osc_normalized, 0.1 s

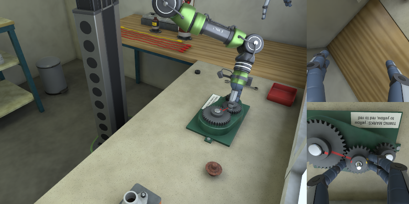R 602 -213 83, 0 3 -100, 15 99 3, 51, tips 0 -37 146, 12 32 146, -12 32 146. L 747 412 313, 39 12 -91, -76 -52 -39, 126, tips 0 75 145, 12 -74 147, -12 -74 147. Base. Camera 533 -1004 629, -26 76 -60, 94 33 0

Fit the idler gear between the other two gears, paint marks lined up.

[-0.001, -0.003, 0.027, 0.000, 0.000, 0.000, 0.43, 0.000, 0.026, -0.005, 0.000, -0.013, -0.003, 0.000, -0.016, -0.003, 0.000, 0.000, 0.000, 0.000, 0.000, 0.000, -1.00, 0.000, 0.000, 0.000, 0.000, 0.000, 0.000, 0.000, 0.000, 0.000, 0.000, 0.000, 0.000]
